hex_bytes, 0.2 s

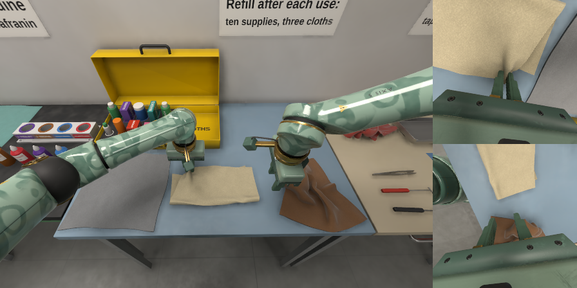R 155 444 266, 0 100 8, -1 -8 100, 38. L -92 549 371, 0 100 1, -100 0 -1, 8. Base. Head 0 49. Camera 565, 0 75 66, 100 0 0

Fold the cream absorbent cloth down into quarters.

800800800800800800A6A83580578A8037FD7C7F67800800800800800
